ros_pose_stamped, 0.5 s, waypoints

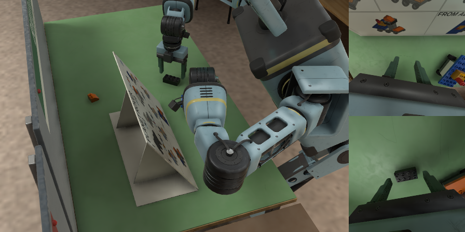R 421 -221 46, -1 0 -100, -88 47 1, 83. L 356 152 94, -2 -1 -100, 2 -100 1, 41. Base. Camera 496 1019 981, -5 -73 -69, -100 6 1
right_pose: {position: {x: 0.4209, y: -0.2208, z: 0.0462}, orientation: {x: 0.516, y: -0.857, z: -0.004, w: 0.002}}
right_gripper: {position: 0.0828}
left_pose: {position: {x: 0.3556, y: 0.1520, z: 0.0935}, orientation: {x: 1.000, y: 0.009, z: -0.011, w: 0.005}}
left_gripper: {position: 0.0414}
base: {forward: 0.0000, left: 0.0000, turn_left: 0.000}

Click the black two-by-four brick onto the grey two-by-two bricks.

right_pose: {position: {x: 0.4206, y: -0.2214, z: 0.0463}, orientation: {x: 0.516, y: -0.857, z: -0.001, w: 0.002}}
left_pose: {position: {x: 0.3566, y: 0.1571, z: 0.0926}, orientation: {x: 1.000, y: -0.006, z: -0.006, w: 0.004}}
base: {forward: -0.0004, left: -0.0002, turn_left: 0.000}
